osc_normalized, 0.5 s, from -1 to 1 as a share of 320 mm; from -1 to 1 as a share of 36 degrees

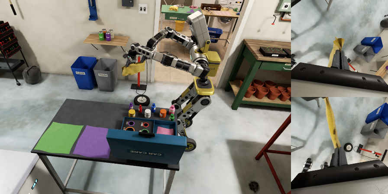R 539 -10 232, 36 -15 -92, 55 -76 34, 2. L 663 81 231, 37 -15 -92, 55 -76 34, 3. Base. Camera 418 1434 1040, 4 -76 -65, -100 -8 4

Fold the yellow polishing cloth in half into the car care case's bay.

[0.000, 0.000, 0.000, 0.000, 0.000, 0.000, 0.93, 0.000, 0.000, 0.000, 0.000, 0.000, 0.000, 1.00, 0.001, 0.000, 0.000]
